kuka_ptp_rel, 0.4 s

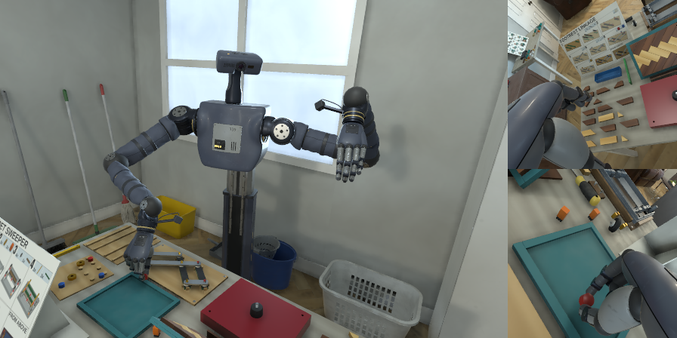R joints 53 37 -84 97 24 -58 66, 546 -116 67, 0 -1 -100, 98 17 0, 4, tips 15 33 124, 16 61 125, 6 45 63, -10 42 56, -22 42 51. L joints 8 78 34 116 83 -99 19, 408 454 470, 0 0 -100, -100 0 0, 96, tips 15 12 123, 21 -106 124, 4 -106 125, -13 -107 122, -28 -104 102. Torso joints 784. Base. Camera 1260 415 718, -92 -24 -30, -27 96 6

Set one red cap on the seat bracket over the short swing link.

R: PTP_REL {A1 -1.90, A2 -11.22, A3 -1.77, A4 1.14, A5 -6.05, A6 -9.92, A7 6.38}
R: GRIP(0.0)
L: PTP_REL {A1 -0.02, A2 -0.11, A3 0.05, A4 0.08, A5 -0.07, A6 -0.06, A7 0.00}
